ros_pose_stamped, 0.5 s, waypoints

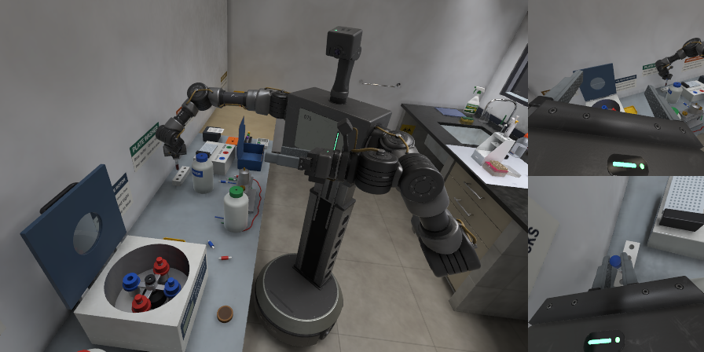R 364 -729 178, -31 -65 -69, -90 44 0, 18. L 546 158 643, 41 -91 -7, -87 -37 -32, 110. Base. Camera 962 503 940, -61 -57 -56, -71 70 7
right_pose: {position: {x: 0.3639, y: -0.7287, z: 0.1777}, orientation: {x: 0.489, y: -0.779, z: 0.207, w: 0.332}}
right_gripper: {position: 0.0178}
left_pose: {position: {x: 0.5464, y: 0.1584, z: 0.6434}, orientation: {x: 0.541, y: -0.491, z: 0.627, w: 0.270}}
left_gripper: {position: 0.1100}
base: {forward: 0.0000, left: 0.0000, turn_left: 0.000}

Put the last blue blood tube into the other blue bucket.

right_pose: {position: {x: 0.4034, y: -0.7125, z: 0.2057}, orientation: {x: 0.708, y: -0.588, z: 0.299, w: 0.252}}
right_gripper: {position: 0.0148}
left_pose: {position: {x: 0.5470, y: 0.1578, z: 0.6432}, orientation: {x: 0.541, y: -0.491, z: 0.627, w: 0.270}}
